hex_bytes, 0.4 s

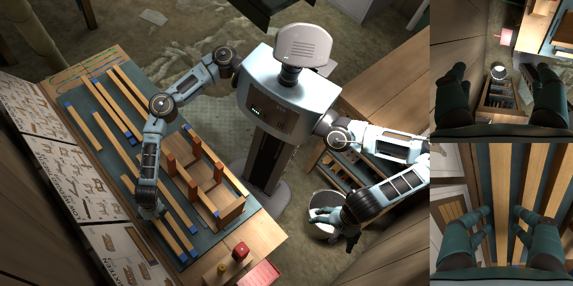R -169 1342 434, 0 100 0, 78 0 62, 35, tips 19 -26 131, 19 25 131, -19 25 131, -19 -26 131. L 410 1042 301, 0 100 0, -75 0 66, 112, tips 19 66 131, 19 -66 131, -19 -66 131, -19 66 131. Base. Camera 1414, 4 87 50, 100 -5 0

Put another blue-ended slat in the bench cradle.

800800800800800800D198008358008007B28008007C480080083C7FF800800800800800800000800800800800800800800800800800800800800800800
